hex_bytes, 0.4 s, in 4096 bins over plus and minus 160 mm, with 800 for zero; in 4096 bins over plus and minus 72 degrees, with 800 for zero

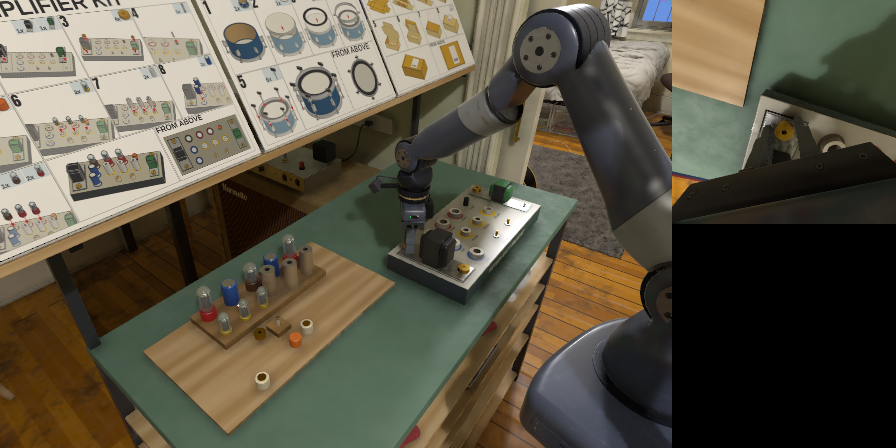R 158 577 814, 1 100 0, 9 0 100, 30. Base. Camera 647, -1 54 84, 100 2 0

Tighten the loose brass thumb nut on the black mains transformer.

8008008008037FE2A4B98800800800
